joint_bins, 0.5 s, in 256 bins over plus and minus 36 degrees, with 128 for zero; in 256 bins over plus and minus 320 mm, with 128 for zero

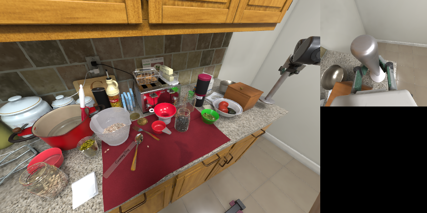R joints 12 38 93 -13 43 -163, 974 -232 1161, 69 -30 -66, -39 -92 0, 21. Torso joints 223. Base. Head 23 38. Camera 60 234 1412, 73 31 -61, 39 -92 0

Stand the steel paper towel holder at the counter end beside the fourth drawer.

128 131 144 125 130 132 0 128 128 128 128 128 128
